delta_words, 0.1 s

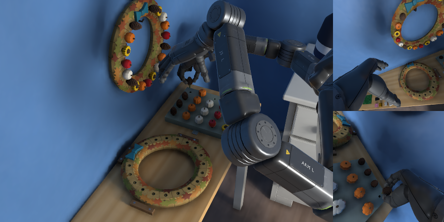R 50 1036 1369, 0 100 0, -100 0 0, 21, tips 15 29 124, 24 64 125, 6 66 125, -10 40 63, -21 39 57. L 21 658 886, 0 100 0, 97 0 -23, 96, tips 15 12 123, 21 -106 124, 4 -106 125, -13 -107 122, -28 -104 102. Base. Camera 1139, -3 66 75, 100 5 0

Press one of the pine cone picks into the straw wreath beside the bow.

R left 10 up 18 near 36 cw 2 close 15t503520494i498489497m500490497r500500497l501500499 L right 0 tipaway 0 B500500500
